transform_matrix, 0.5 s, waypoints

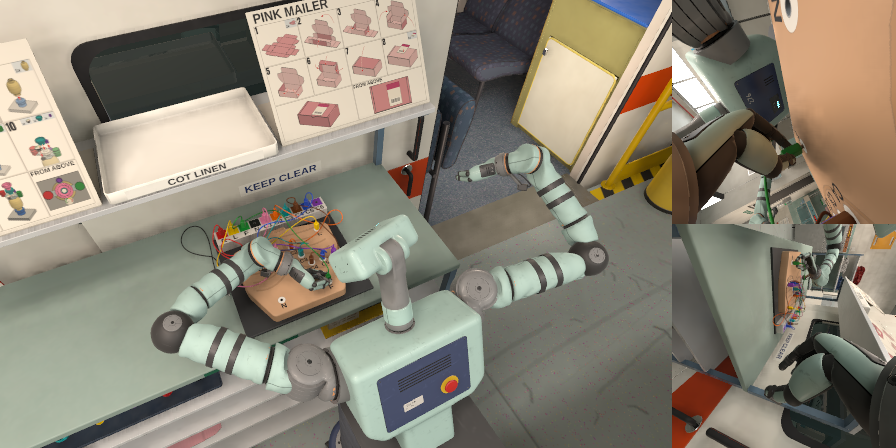R 479 -433 180, 74 -5 -67, 8 100 2, 16, tips 12 19 105, 12 59 105, 5 36 62. L 403 64 72, 8 -85 -52, 100 9 -1, 0, tips 9 -32 102, 13 -50 105, 6 -38 52. Base. Camera -220 322 1096, 58 -27 -76, -44 -90 -2
right matrix: -0.670 0.084 0.738 0.479 0.070 0.996 -0.050 -0.433 -0.739 0.019 -0.673 0.180; gripper: 0.016; thumb: 0.012 0.019 0.105; index: 0.012 0.059 0.105; middle: 0.005 0.036 0.062
left matrix: -0.053 0.996 0.076 0.403 0.515 0.092 -0.853 0.064 -0.856 -0.006 -0.517 0.072; gripper: 0.000; thumb: 0.009 -0.032 0.102; index: 0.013 -0.050 0.105; middle: 0.006 -0.038 0.052
base: 0.000 0.000 0.000

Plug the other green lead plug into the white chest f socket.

right matrix: -0.671 0.084 0.737 0.480 0.070 0.996 -0.050 -0.433 -0.739 0.018 -0.674 0.180; middle: 0.005 0.037 0.062
left matrix: -0.049 0.995 0.082 0.401 0.515 0.095 -0.852 0.063 -0.856 0.000 -0.517 0.085; gripper: 0.004; thumb: 0.009 -0.029 0.102; index: 0.013 -0.054 0.105
